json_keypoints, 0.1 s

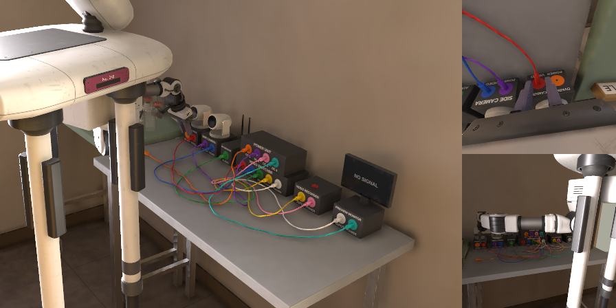R 911 219 922, 36 -10 -93, 28 96 0, 26. Base. Camera -817 -965 1729, 80 45 -40, 51 -86 6
{"arm": {"points": [867.9, 231.3, 1033.7, 904.2, 197.1, 922.2, 917.2, 240.8, 922.3]}, "base": [0.0, 0.0, 0.000]}

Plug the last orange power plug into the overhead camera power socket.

{"arm": {"points": [841.4, 240.2, 1052.7, 883.9, 213.9, 941.2, 887.8, 259.4, 941.3]}, "base": [0.2, 0.0, 0.000]}
